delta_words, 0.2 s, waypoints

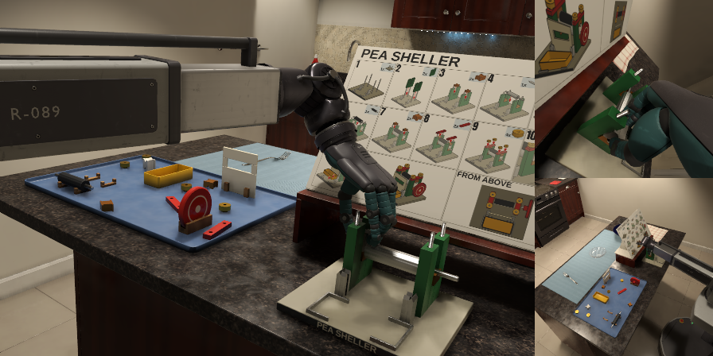R 169 283 694, -4 100 -9, 80 -2 -60, 24, tips 15 27 122, 22 65 123, 4 66 124, -12 78 119, -27 85 106. Base. Camera 381, 2 29 96, 100 -7 0

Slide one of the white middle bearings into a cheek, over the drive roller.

R down 1 open 13t500495500i499508500m500507499r500506500l500506498
